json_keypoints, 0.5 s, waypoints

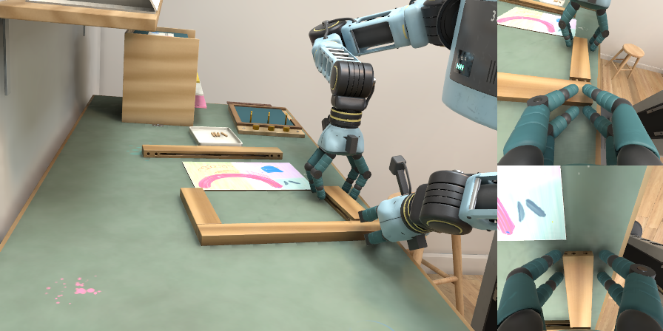R 293 -123 17, 0 1 -100, -99 -13 0, 51, tips 19 -33 130, 19 34 131, -19 34 131, -19 -34 131. L 270 71 29, 2 -84 -54, -98 -14 17, 4, tips 19 10 131, 19 -10 131, -19 -9 131, -19 12 132. Base. Camera 641 898 396, -16 -94 -31, -99 13 10
{"right": {"points": [293.0, -123.4, 137.4, 328.4, -118.2, 17.5, 257.8, -127.4, 17.4], "thumb": [19.2, -33.4, 130.4], "index": [18.6, 34.0, 130.6], "middle": [-18.6, 34.0, 130.5], "ring": [-18.6, -33.7, 130.6]}, "left": {"points": [267.2, 172.1, 93.4, 258.3, 69.5, 30.7, 282.1, 72.9, 26.5], "thumb": [18.7, 10.4, 131.0], "index": [18.6, -10.2, 131.2], "middle": [-18.6, -8.8, 130.8], "ring": [-18.6, 11.6, 132.2]}, "base": [0.0, 0.0, 0.000]}

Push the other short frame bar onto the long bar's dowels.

{"right": {"points": [297.6, -174.0, 138.7, 333.5, -169.4, 18.7, 261.7, -178.6, 18.7], "thumb": [18.2, -34.1, 131.3], "index": [18.6, 34.5, 130.6], "middle": [-18.6, 34.5, 130.6], "ring": [-18.6, -34.6, 130.7]}, "left": {"points": [267.1, 170.0, 90.5, 257.8, 67.2, 28.0, 281.5, 70.5, 23.7], "thumb": [18.7, 10.1, 131.2], "index": [18.6, -10.1, 131.7], "middle": [-18.6, -17.7, 133.8], "ring": [-18.6, 12.1, 131.6]}, "base": [0.0, 0.1, 0.000]}
